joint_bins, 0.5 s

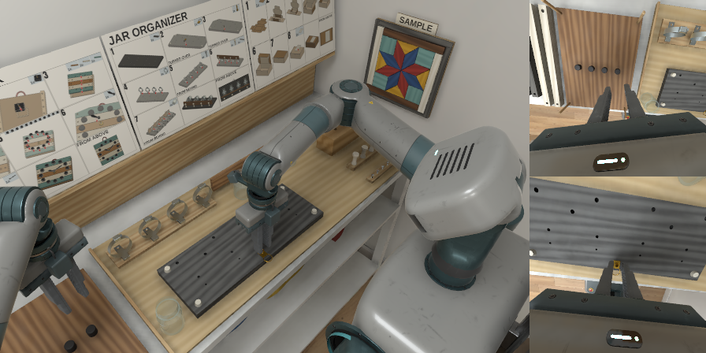R joints 93 20 -92 120 -88 88 -79, 462 -20 63, 0 0 -100, -2 -100 0, 20. L joints 101 61 -84 103 99 -104 58, 563 401 186, 0 0 -100, 26 -97 0, 31. Torso joints 619. Base. Camera 13 413 887, 52 -51 -68, -70 -71 0

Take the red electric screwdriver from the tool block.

142 174 139 130 148 141 141 119 128 128 128 128 128 128 128 62 128 128 128 128
